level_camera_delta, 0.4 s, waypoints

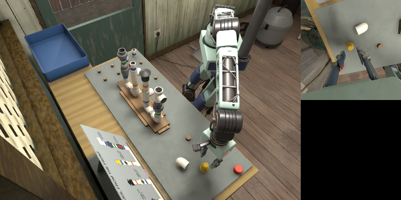R 218 807 329, 0 100 1, -58 0 82, 46. Base. Camera 926, -1 79 61, 100 1 0

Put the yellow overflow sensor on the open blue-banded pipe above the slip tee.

R500554498499502501500 B500500500
